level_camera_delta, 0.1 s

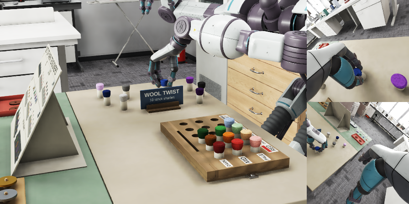R 19 210 2046, 0 100 0, -83 0 -55, 119, tips 21 -14 152, 30 130 154, 6 130 155. L 27 463 1725, 0 100 1, 89 1 -46, 20, tips 21 -36 154, 34 -75 155, 9 -78 155. Base. Camera 1366, -1 30 95, 100 4 0

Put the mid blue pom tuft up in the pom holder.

R500500500t500500500i500500500m500500500 L502462491500500500484t501493498i499502499m500503499 B500500500
